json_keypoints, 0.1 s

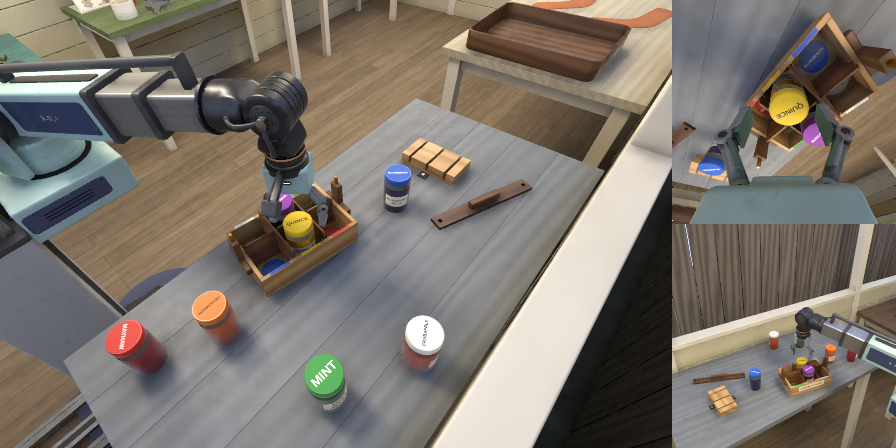R 275 -560 129, 0 0 -100, -55 84 0, 78. Base. Camera 10 -925 621, 46 46 -76, 66 -75 -6
{"arm": {"points": [275.6, -559.3, 248.9, 302.4, -600.7, 128.9, 248.4, -518.5, 128.8]}, "base": [0.0, 0.0, 0.000]}

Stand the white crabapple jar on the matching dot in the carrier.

{"arm": {"points": [270.5, -616.5, 257.1, 297.2, -657.7, 137.1, 243.3, -575.5, 137.1]}}
